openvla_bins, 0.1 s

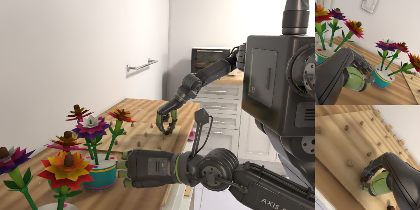R 39 107 1242, -1 97 23, -99 2 -10, 10, tips 15 33 125, 24 58 126, 6 57 126, -10 40 66, -22 39 60. L -55 130 693, -36 19 91, 93 10 35, 11, tips 15 -34 124, 21 -60 125, 4 -60 125, -12 -60 122, -28 -62 109. Base. Camera 419, 1 -97 -23

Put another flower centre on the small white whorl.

128 128 128 128 128 128 0 128 128 128 128 128 128 128 128 128 128 128 128 128 128 128 128 128 128 128 128 128 29 128 128 128 128 128 128 128 128 128 128 128 128 128 128 128 128 128 128
